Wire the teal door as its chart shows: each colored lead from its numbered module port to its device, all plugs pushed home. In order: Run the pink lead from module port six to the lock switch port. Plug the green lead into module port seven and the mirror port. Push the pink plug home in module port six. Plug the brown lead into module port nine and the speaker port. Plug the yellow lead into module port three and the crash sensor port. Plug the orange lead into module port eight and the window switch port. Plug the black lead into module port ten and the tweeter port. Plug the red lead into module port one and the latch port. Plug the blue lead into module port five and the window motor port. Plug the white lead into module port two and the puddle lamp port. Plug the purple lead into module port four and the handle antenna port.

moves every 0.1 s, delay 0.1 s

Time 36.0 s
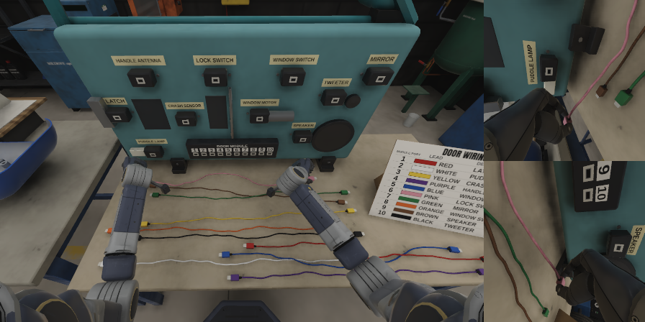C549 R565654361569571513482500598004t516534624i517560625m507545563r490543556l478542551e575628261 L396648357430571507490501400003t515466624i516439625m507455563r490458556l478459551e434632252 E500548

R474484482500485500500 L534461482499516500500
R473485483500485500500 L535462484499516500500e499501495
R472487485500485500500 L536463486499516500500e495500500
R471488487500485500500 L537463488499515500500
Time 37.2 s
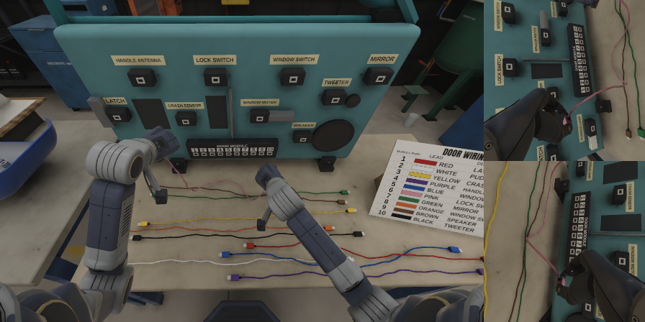C549 R526640348546570554424500565004t516534624i517560625m507545563r490543556l478542551e574630254 L445600346451570551428500431003t515466624i516439625m507455563r490458556l478459551e426623270 E500548

R470497503500484501500 L539465504500516499500
R470498505500483500500 L539465506500517499500
R471499507500482500500e512486527 L537466508500518500500
R473500511500482501500 L535467512500518500500
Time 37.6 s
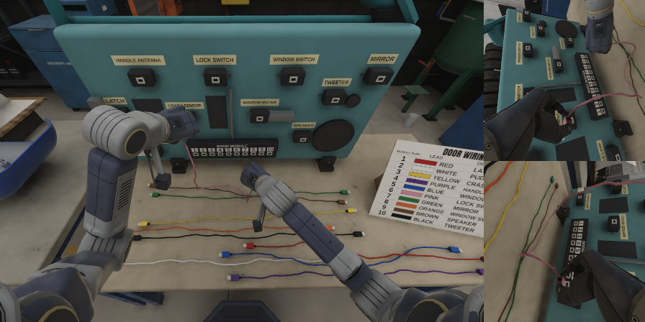C549 R512639349532570563410500544004t516534624i517560625m507545563r490543556l478542551e578626264 L463584348465570562413500451003t515466624i516439625m507455563r490458556l478459551e426610288 E500548

R475502516500482501500 L532470516500519499500
R478504520500482500500 L528473520500519499500
R482506525500482500500 L522477526500519500500
R486507530500482501500 L517480531501518500500
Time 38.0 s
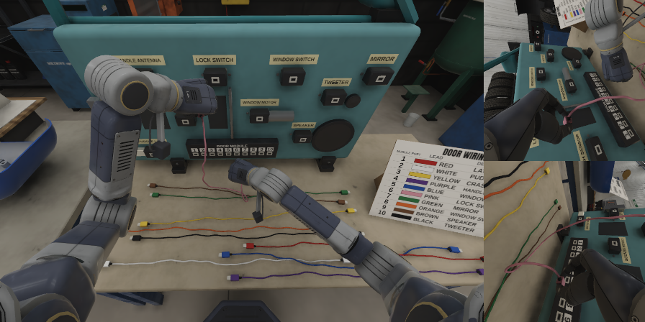C549 R500641357514571569402501519004t516534624i517560625m507545563r490543556l478542551e582617278 L477572357484571569403499477003t515466624i516439625m507455563r490458556l478459551e429598298 E500548

R491507531500485501500 L512484531501515499500
R495506528500489501500 L507489527500511499500
R498503519500494501500 L503494517500506500500
R500501508 L501497506501502500500
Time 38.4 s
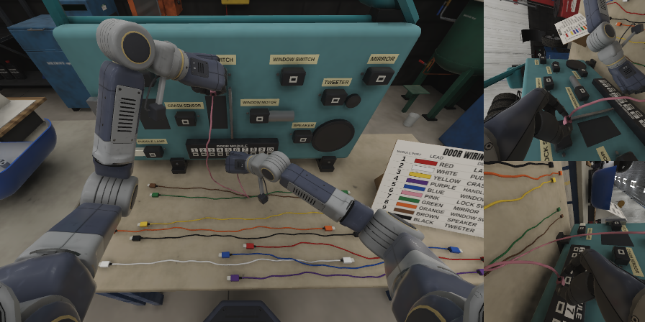C549 R496644370500571570400500499004t516534624i517560625m507545563r490543556l478542551e583606289 L482566369498571570400500497003t515466624i516439625m507455563r490458556l478459551e431590303 E500548

hold
hold
hold
hold
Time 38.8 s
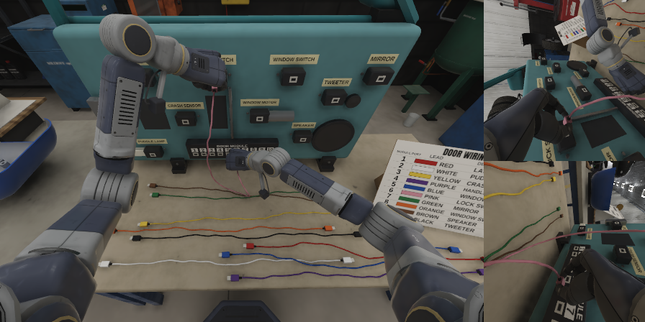C549 R496644371499571571400500499004t516534624i517560625m507545563r490543556l478542551e583606289 L482566370499571571400500498003t515466624i516439625m507455563r490458556l478459551e431590303 E500548

hold
L499500499
hold
Rt504516495
